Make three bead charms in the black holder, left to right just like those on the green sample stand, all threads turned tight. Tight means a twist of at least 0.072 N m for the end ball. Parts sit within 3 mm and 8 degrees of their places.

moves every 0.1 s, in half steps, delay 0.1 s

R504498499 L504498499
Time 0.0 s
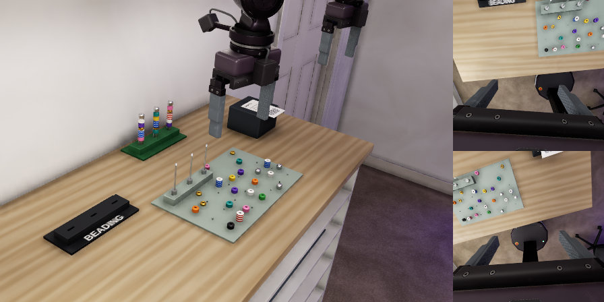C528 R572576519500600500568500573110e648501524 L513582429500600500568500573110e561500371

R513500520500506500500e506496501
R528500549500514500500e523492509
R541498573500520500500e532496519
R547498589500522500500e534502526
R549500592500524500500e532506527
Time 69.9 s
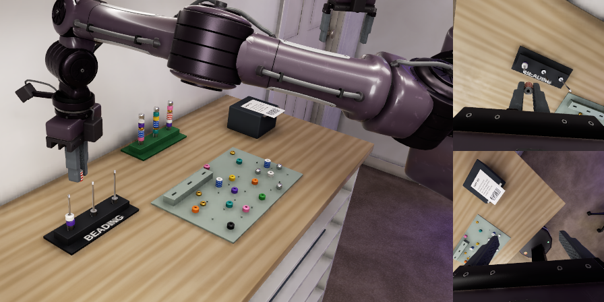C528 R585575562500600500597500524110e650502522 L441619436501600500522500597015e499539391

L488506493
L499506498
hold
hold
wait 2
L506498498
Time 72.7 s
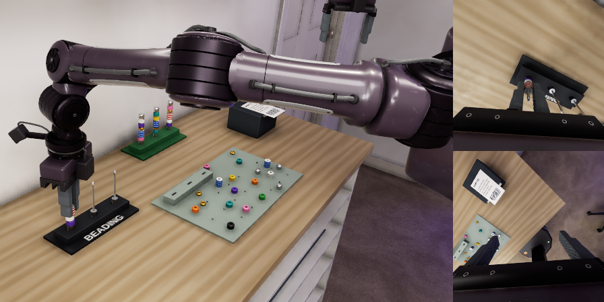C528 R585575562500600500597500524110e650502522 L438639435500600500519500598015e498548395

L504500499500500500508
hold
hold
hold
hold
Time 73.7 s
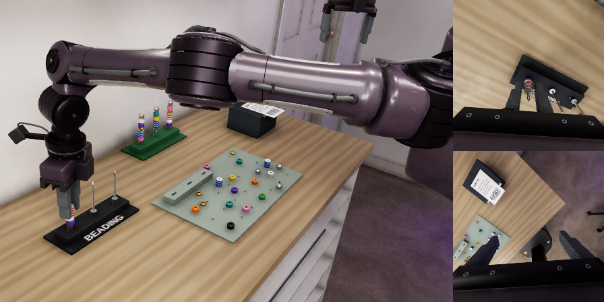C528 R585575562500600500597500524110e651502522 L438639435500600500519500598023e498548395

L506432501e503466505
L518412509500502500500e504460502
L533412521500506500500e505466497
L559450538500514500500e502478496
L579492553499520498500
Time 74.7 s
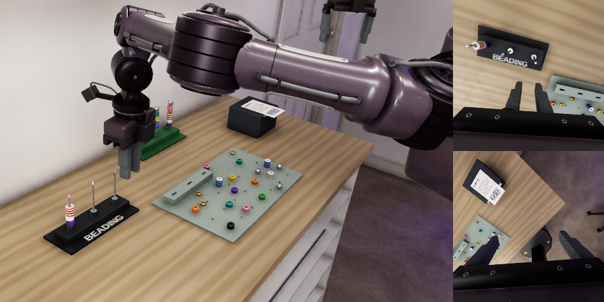C528 R585575562500600500597500524110e650502522 L466627456500600500542501591023e499540391

L586532561502522499500e498504544
L585532563502522499500
L584532562500520500500
L579530558500520500500
L574528554502518499500
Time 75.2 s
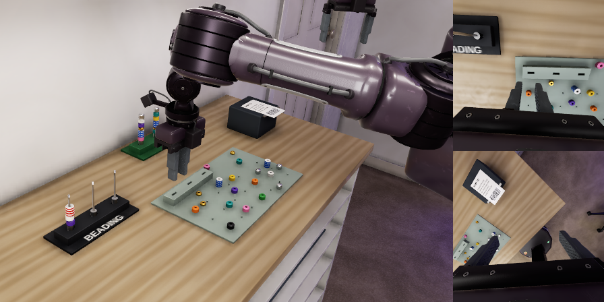C528 R585575562500600500597500524110e650502522 L489636473500600499559501580023e499542402

L555528540502514499500e507506550
L538530525500510500500e505506537
L519526511
L507520503
hold
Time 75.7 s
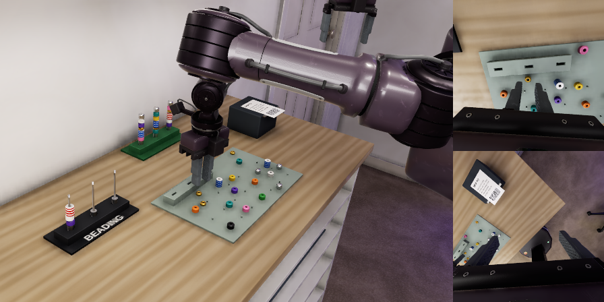C528 R585575562500600500597500524110e650502522 L499644481500600499567501574023e500545413

L501502497
hold
hold
hold
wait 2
L499498498
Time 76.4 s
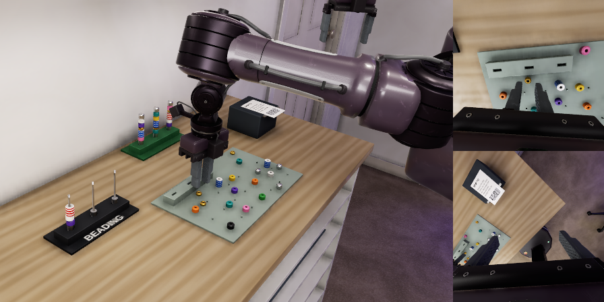C528 R585575562500600500597500524110e650502522 L499645481500600500567500574023e500545413

hold
hold
hold
L502518499
L502536499
L502534499
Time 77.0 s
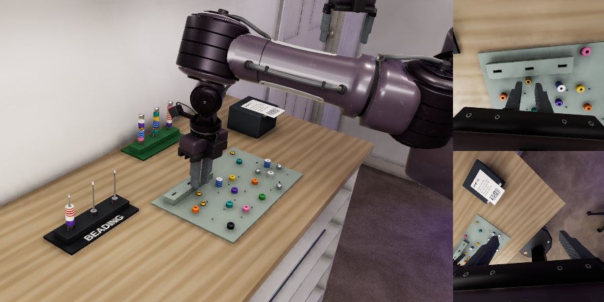C528 R585575562500600500597500524110e650502522 L499647481500600500567500575023e500546414

L502522499
hold
L502502496
hold
hold
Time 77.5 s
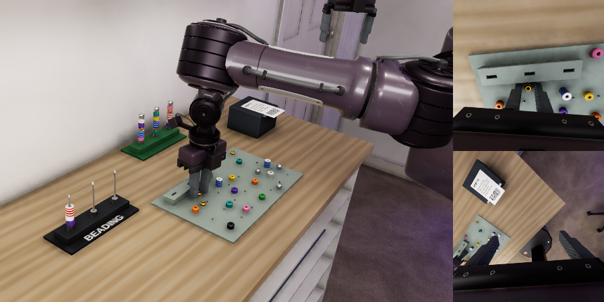C528 R585575562500600500597500524110e650502522 L499653481500600500567500574023e500549415

L502498499500500500477
hold
hold
hold
hold
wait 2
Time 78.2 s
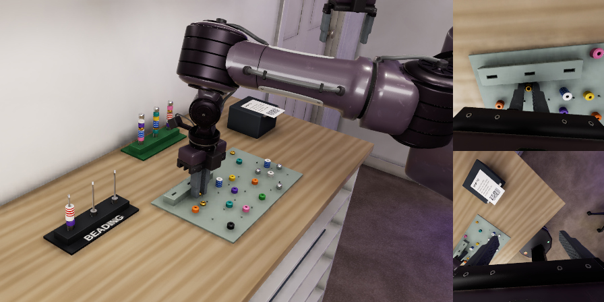C528 R585575562500600500597500524110e650502522 L499653481500600500567500574013e500549415

hold
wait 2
L499464496
L492432491501498502500
L467430472500490500500e496466464
L440446449499484498500e496474457
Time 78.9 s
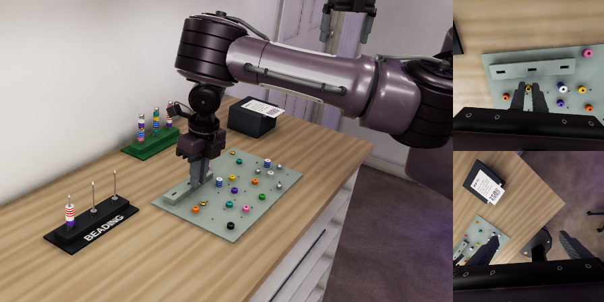C528 R585575563500600500597500524110e650502522 L497643480499600500566500575012e500546412

L423456438500480500500
L418464434500478500500
L418468434500478500500
L417468437500478500500
L419468436498478501500e502492477
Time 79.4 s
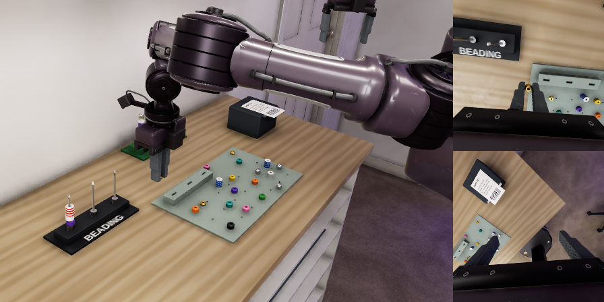C528 R585575562500600500597500524110e650502522 L475633463500600500549500587012e499542397

L419468436498478501500e503488486
L419466436498478501500e503490491
L419466436501480502500e500496500
L423468438501480502500e499494510
L428472442498480501500
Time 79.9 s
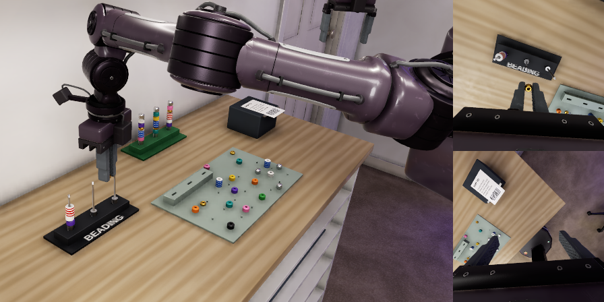C528 R585575562500600500597500524110e650502522 L451624445500600501530499595012e499540390

L442476452498484501500
L458482466498488501500
L476494478498492501500
L492506488
L499506496
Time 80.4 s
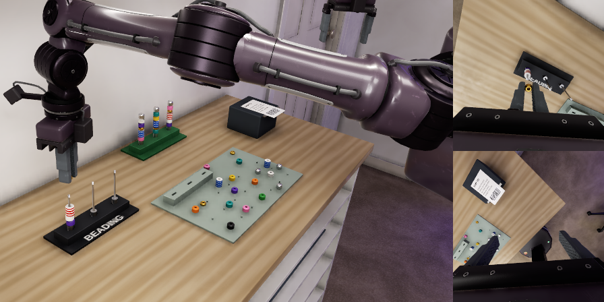C528 R585575562500600500597500524110e650502522 L438621435500600500519500598012e499539395

L503500498
hold
hold
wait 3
L507498500
hold
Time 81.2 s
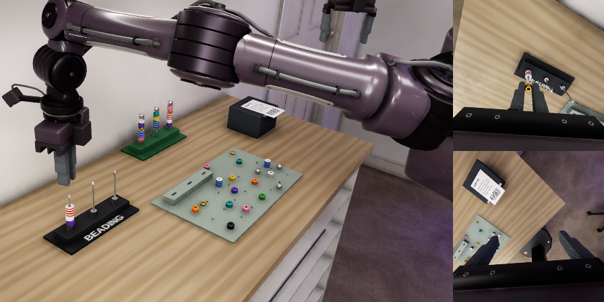C528 R585575562500600500597500524110e650502522 L438621435500600500519500598012e499540395

hold
hold
L506514498
L505532497
L505534497
L503528498
